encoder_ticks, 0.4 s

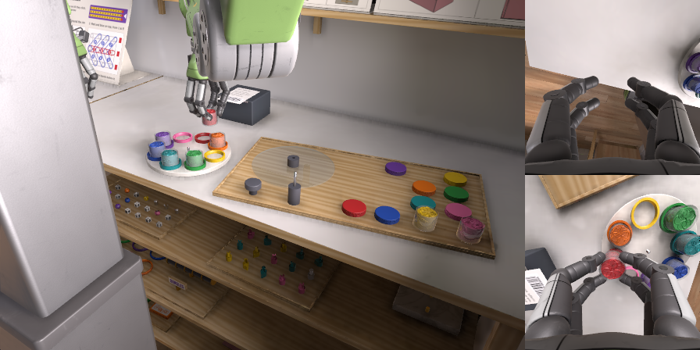R joints -45 39 24 37 136 125 8, 491 209 892, 0 -1 -100, -99 13 0, 18, tips 19 -17 145, 18 17 145, -18 17 146, -18 -17 146. L joints 50 -27 89 50 58 -146 112, 328 496 935, 0 0 -100, 23 -97 0, 40, tips 18 28 147, 18 -28 147, -18 -28 146, -18 28 147. Torso joints 719. Base. Camera -256 -385 1277, 74 43 -52, 51 -86 1
1538,2488,2318,2474,3593,3469,2141,18,19,-17,145,18,17,145,-18,17,146,-18,-17,146,2618,1740,3058,2619,2711,387,3320,40,18,28,147,18,-28,147,-18,-28,146,-18,28,147,719,0,0,2048

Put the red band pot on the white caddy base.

1524,2542,2230,2448,3660,3366,2195,3,18,-6,141,18,2,139,-18,0,139,-18,-1,139,2618,1739,3059,2618,2711,387,3321,40,18,29,147,18,-27,147,-18,-28,146,-18,29,147,719,0,0,2048
